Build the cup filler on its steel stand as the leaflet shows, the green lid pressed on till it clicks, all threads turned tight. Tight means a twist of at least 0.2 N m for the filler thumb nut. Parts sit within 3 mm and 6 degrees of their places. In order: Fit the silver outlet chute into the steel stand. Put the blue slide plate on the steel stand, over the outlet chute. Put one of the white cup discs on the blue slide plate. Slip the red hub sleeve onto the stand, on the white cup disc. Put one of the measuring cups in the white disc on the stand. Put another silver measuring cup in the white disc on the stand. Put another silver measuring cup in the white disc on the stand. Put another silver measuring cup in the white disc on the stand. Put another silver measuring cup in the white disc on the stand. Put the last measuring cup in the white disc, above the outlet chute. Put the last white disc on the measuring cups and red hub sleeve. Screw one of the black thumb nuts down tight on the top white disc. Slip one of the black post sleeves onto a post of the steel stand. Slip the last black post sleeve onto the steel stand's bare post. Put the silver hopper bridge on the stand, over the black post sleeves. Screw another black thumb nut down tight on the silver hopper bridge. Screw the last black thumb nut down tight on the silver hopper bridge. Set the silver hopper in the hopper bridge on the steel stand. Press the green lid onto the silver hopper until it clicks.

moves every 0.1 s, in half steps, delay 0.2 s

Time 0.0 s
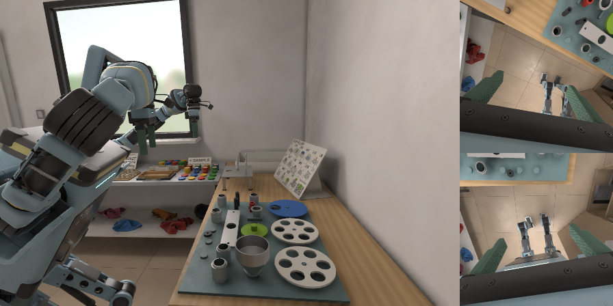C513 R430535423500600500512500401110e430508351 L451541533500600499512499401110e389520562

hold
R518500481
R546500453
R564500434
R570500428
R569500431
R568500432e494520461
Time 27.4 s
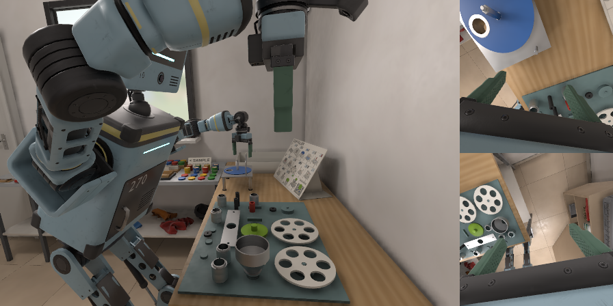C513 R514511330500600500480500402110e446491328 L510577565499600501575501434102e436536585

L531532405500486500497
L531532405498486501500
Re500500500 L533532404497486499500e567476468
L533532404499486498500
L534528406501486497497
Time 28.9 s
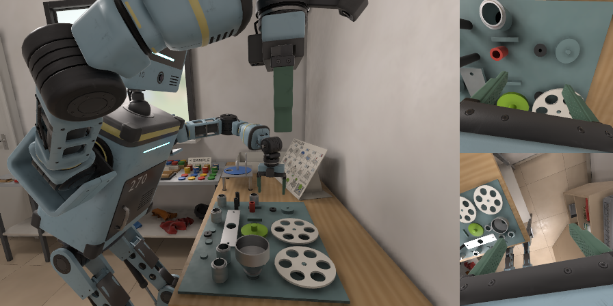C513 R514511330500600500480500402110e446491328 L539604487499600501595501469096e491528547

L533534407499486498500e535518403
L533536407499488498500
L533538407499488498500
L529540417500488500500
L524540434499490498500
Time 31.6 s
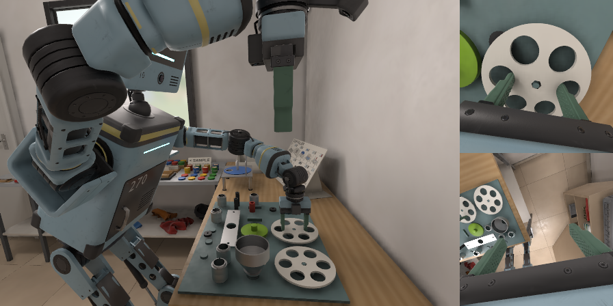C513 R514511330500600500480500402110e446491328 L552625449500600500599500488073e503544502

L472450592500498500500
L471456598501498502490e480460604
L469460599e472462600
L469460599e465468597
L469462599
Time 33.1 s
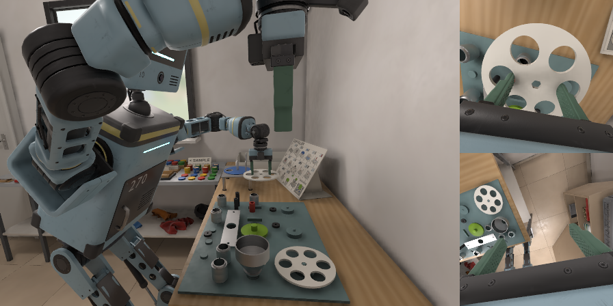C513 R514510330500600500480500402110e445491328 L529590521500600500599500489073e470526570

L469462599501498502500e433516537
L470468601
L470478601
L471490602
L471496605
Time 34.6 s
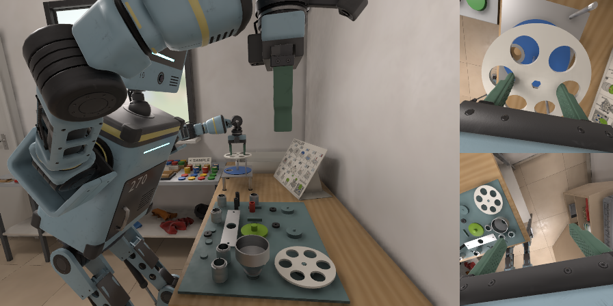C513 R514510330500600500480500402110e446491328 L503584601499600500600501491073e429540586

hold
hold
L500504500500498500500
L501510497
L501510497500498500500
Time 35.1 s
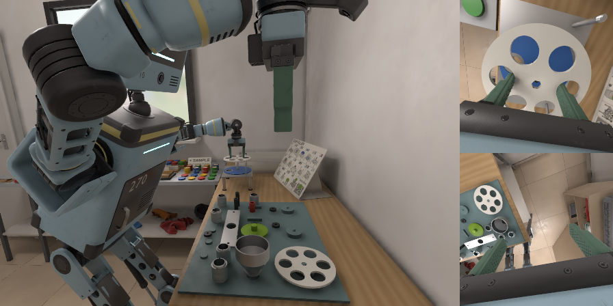C513 R514511330500600500480500402110e446491328 L502590605499600501600501491072e428540586

L500508500
L500508500
L500508500
L500506500
L500504500
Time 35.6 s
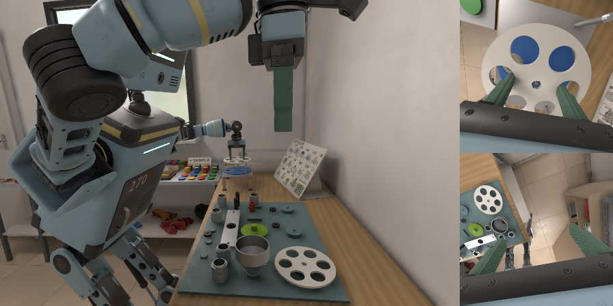C513 R514511330500600500480500402110e446491328 L502592605499600501600501492072e428540586

L500502500
hold
hold
L500504500
L500506500
L500508500
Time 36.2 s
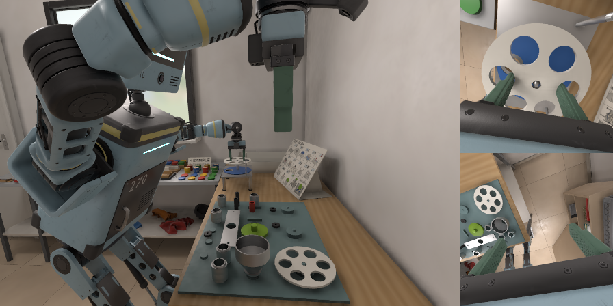C513 R514511330500600500480500402110e446491328 L502593605499600501600501492072e428540586

L500516500
L502552499e502506499
L502582499e506508498
L500564500
L502526499
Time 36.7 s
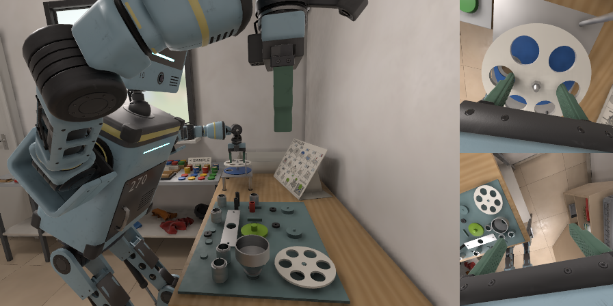C513 R514511330500600500480500402110e446491328 L502597605499600501600501492072e428541586

L500506500
L500502500
hold
hold
L500502500500500500513
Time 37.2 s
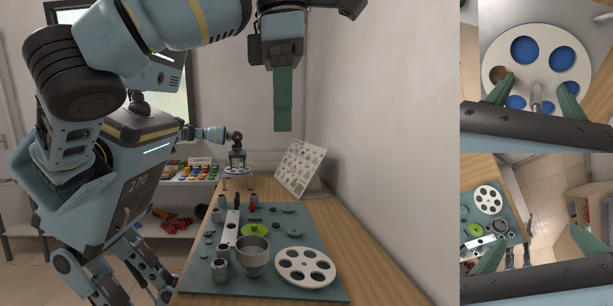C513 R514510330501600500480500402110e446491328 L502608605499600501600501492072e429541586

hold
hold
L500502500
L500496500
L499472498
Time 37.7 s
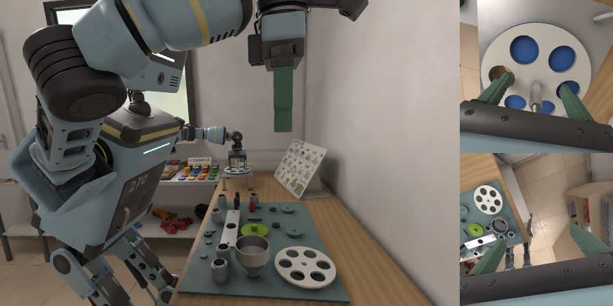C513 R514511330500600500480500402110e446491328 L502608605500600501600500492085e429541586

L500444493
L502422477
L503414457500500500495
L506422436e502504499
L510436420500500500490
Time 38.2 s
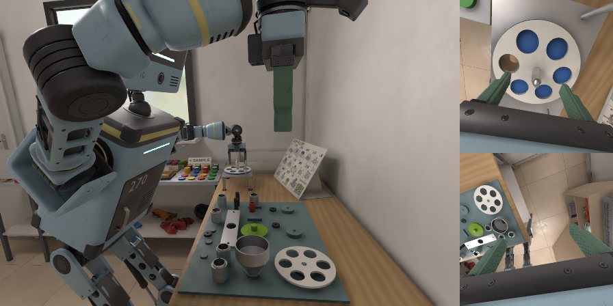C513 R514510330500600500480500402110e446491328 L502598603500600501600500492085e427541586

L511448411
L510458410499500503491
L511476404
L511498400500498500491
L511522400
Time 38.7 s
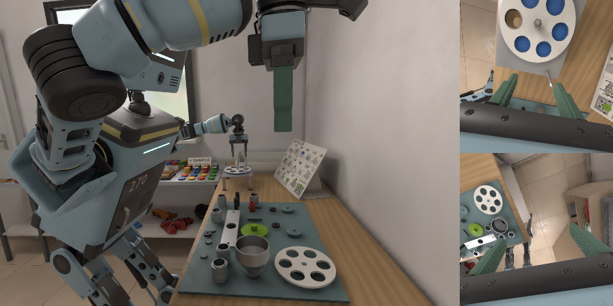C513 R514511330500600500480500402110e446491328 L506580579500600501600500492064e430539586

L512536401498500501492
L511544404
L511546404497500499495
L511546404
L511544404500498500500
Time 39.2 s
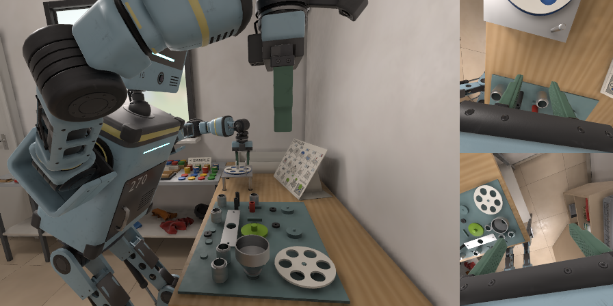C513 R514511330500600500480500402110e446491328 L509588552499600501600501493042e439535584

L513544406e569482474
L513544406e573480469
L513544406e572482465
L511544407e576488455
L513544406e578494447
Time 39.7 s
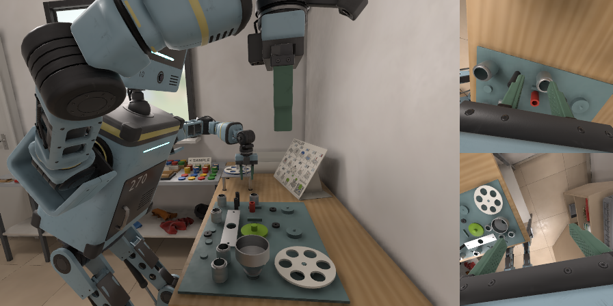C513 R514511330500600500480500402110e445490328 L513600526499600501600501494042e457531578

L512548409e574498445
L510548424499498498500e562506448
L507544445e545510459
L503526472
hold
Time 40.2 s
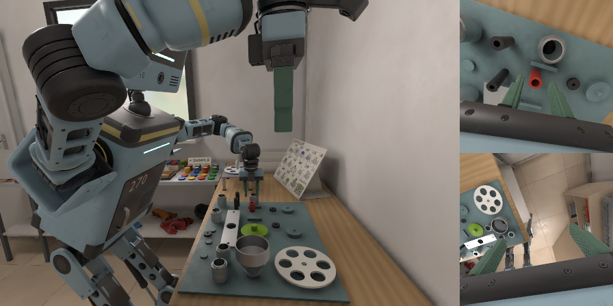C513 R514511330500600500480500402110e446491328 L516613503500600501600500495042e477530564

L500500500
L500500500
L500502500
L500510500
L500522500498502501500
L500534500
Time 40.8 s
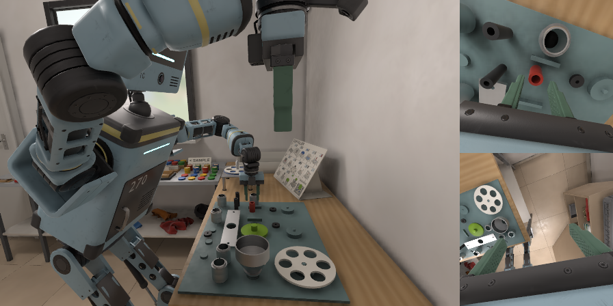C513 R514510330500600500480500402110e446491328 L517615500500600501600500495042e480531561

L500538500
L500530500
L500516500
L500506500
L500502500
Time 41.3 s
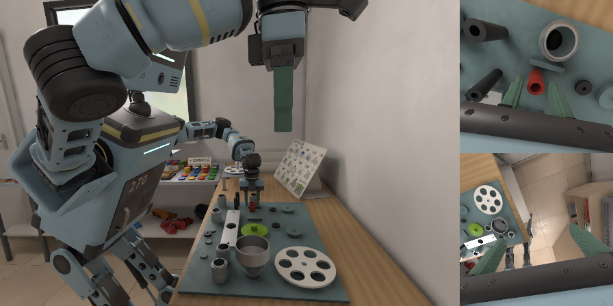C513 R514511330500600500480500402110e446491328 L517623500499600500600501494042e482534560

hold
L500500500500500500474
hold
hold
hold
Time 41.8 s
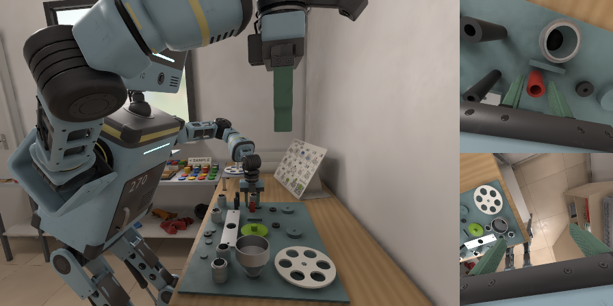C513 R514511330500600500480500402110e446491328 L517624500500600500600500494033e482535560

hold
hold
L500478500
L499456503
L497436521
L494426542e459470539
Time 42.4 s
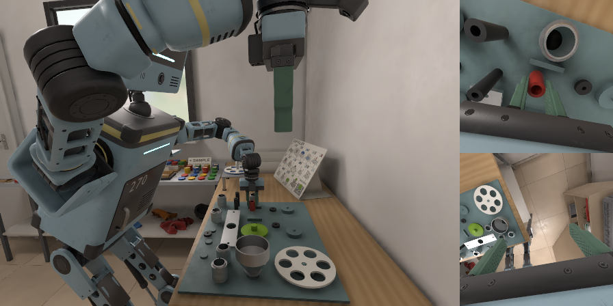C513 R514511330500600500480500402110e446491328 L517621500500600500600500494027e481534560

L493424562
L490432576
L489442586
L491448592
L490452595
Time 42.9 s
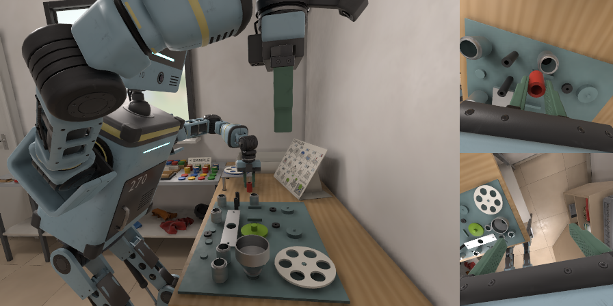C513 R514511330500600500480500402110e446491328 L514602515500600499600500494027e468529571

L487454594
L489454593
L490454595
L490454595
L490454595
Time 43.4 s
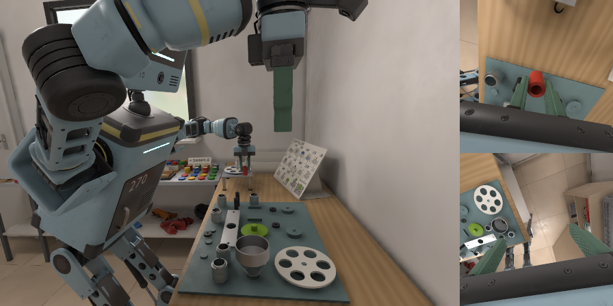C513 R514511330500600500480500402110e446491328 L511590538500600499600500494027e448532582

L490454595e461518506
L489456596e470518505
L490462595e474514505
L490474598e479506504
L489494600
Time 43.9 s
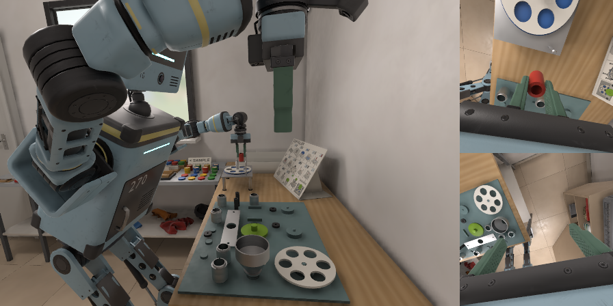C513 R514510330500600500480500402110e446491328 L507576567500600499600500494027e435537585

L490514602
L492526601
L491532599502498499500
L493536581
L496536560
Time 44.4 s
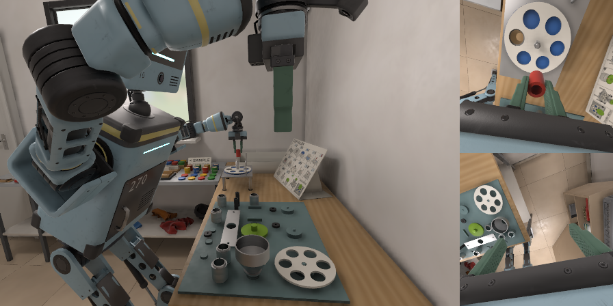C513 R514511330500600500480500402110e446491328 L504578594499600499600501494027e430539586

L499522532
L499508510
hold
hold
L500506500
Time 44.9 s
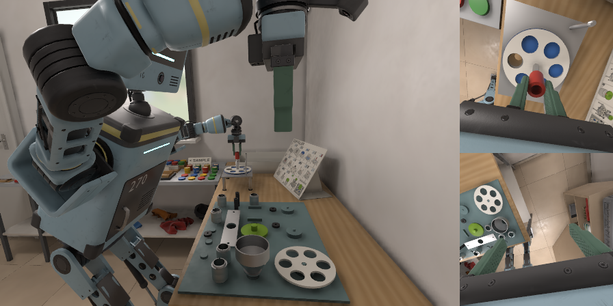C513 R514511330500600500480500402110e446491328 L502584605499600500600501495027e429539586

L500512500
L500512500
L499508498
L499508498
L500510500
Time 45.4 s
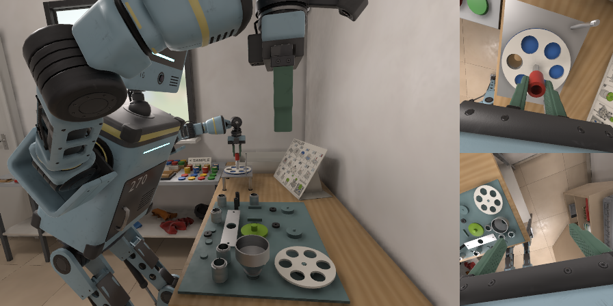C513 R514511330500600500480500402110e446491328 L502586605500600500600500495027e428539586

L500512500e502508499
L500512500
L500510500
L500512500
L500526500
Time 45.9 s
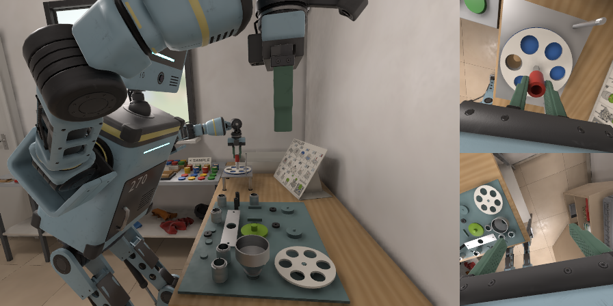C513 R514510330500600500480500402110e446491328 L502589605500600500600500495027e428540586

L500542500
L500548500
L500546500
L500530500
L500514500
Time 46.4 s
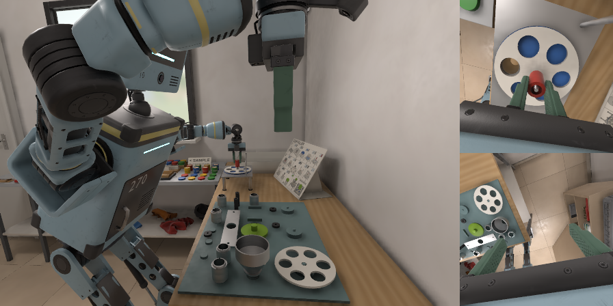C513 R514511330500600500480500402110e446491328 L502598605499600500600501495027e428540586

L500506500
hold
hold
L500504500500500500510
L500504500500500500509
hold
